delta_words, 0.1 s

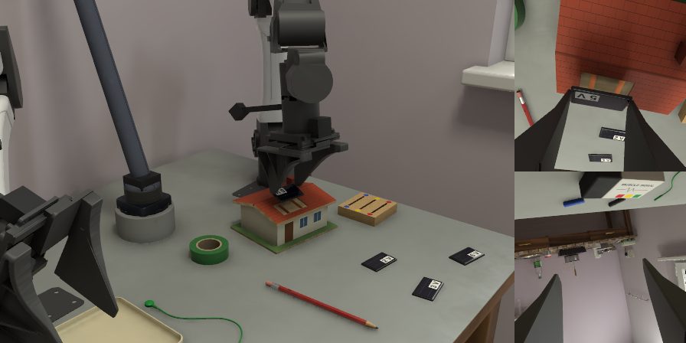R -164 329 433, 84 47 -28, 31 0 95, 75. L 44 350 840, 6 99 -13, 76 4 65, 52. Camera 448, 0 37 93, 100 1 0

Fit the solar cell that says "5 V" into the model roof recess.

L down 7 tipaway 0 close 3
